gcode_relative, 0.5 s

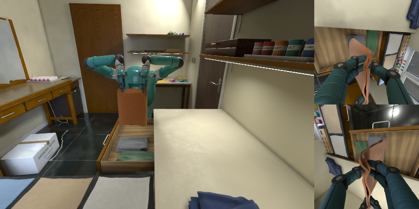R 591 -50 1079, 49 13 -86, -87 -1 -49, 0, tips 0 -10 146, 12 8 147, -12 7 148. L 591 97 1077, 49 -9 -87, 87 0 49, 0, tips 0 7 146, 12 -8 147, -12 -8 147. Base. Camera 1572 162 1347, -93 3 -36, 3 100 1

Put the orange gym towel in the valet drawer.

T1 G91 G1 X-3.8 Y1.0 Z-26.5 A0.4 B7.5 C-0.4 S0.0
T2 G91 G1 X-4.0 Y1.6 Z-27.1 A0.0 B7.2 C0.0 S0.0
